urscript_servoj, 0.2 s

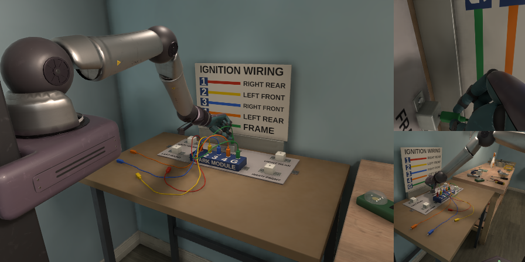R joints 6 87 16 53 56 -39 -105, 790 -94 68, 18 -69 -70, 98 15 11, 0, tips 13 37 123, 16 59 125, 7 45 63, -10 43 56, -22 42 51. Torso joints 881. Base. Camera -294 -489 503, 84 43 -33, 43 -90 -5
servoj([0.1005, 1.5127, 0.2851, 0.9271, 0.9690, -0.6838, -1.8241])
rq_move(254)
set_thumb([0.013, 0.037, 0.123])
set_index([0.016, 0.059, 0.125])
set_middle([0.007, 0.045, 0.063])
set_ring([-0.010, 0.043, 0.056])
set_little([-0.022, 0.042, 0.051])
set_torso([0.881])
set_base([0.000, 0.000, 0.0000])

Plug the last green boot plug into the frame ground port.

servoj([0.1016, 1.5337, 0.2813, 0.9193, 0.9654, -0.6779, -1.8165])
rq_move(255)
set_thumb([0.020, 0.057, 0.116])
set_index([0.021, 0.035, 0.115])
set_ring([-0.011, 0.043, 0.056])
set_base([0.000, 0.000, -0.0001])
